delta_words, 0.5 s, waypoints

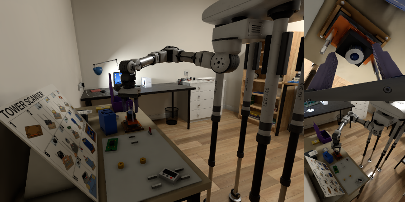R -121 244 789, 0 100 1, -94 0 35, 58. Base. Camera 1160, -1 24 97, 100 3 0

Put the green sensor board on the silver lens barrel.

R left 7 up 65 near 22 B500500500
